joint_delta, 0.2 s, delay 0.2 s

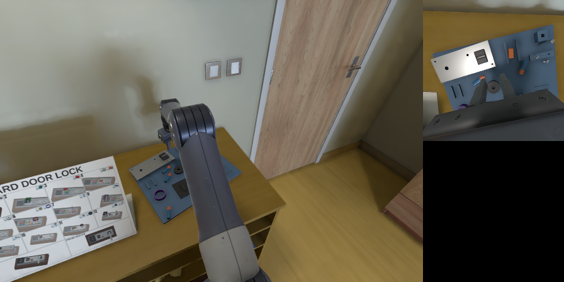R joints 12 59 47 2 63 -22, 700 -133 123, 18 0 -98, 15 -99 3, 31. Torso joints 478. Base. Camera 13 106 734, 64 -43 -64, -55 -83 0

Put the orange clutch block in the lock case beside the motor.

R538648287509548577500 B500500500
